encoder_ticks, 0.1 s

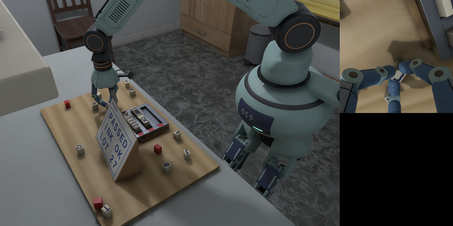R joints 36 46 86 6 41 -71, 447 -339 842, 0 -1 -100, 86 52 0, 13, tips 0 -10 143, 15 4 145, -16 5 145. Torso joints 281. Base. Camera 723 435 1429, -45 -64 -62, -82 58 0
2453,2573,3025,2119,2520,1238,13,0,-10,143,15,4,145,-16,5,145,281,0,0,2048

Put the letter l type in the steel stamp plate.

2453,2573,3026,2119,2520,1238,0,0,-9,142,3,1,139,-3,2,140,281,0,0,2048
